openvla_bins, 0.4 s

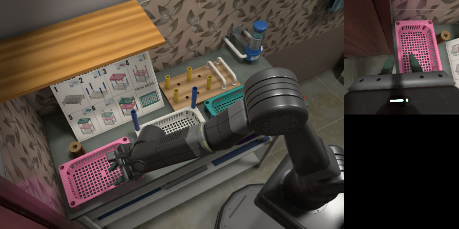R -189 203 891, -57 57 59, -42 -82 38, 41. Camera 1000, -2 -55 -83

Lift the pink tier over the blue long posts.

107 159 147 130 124 123 95
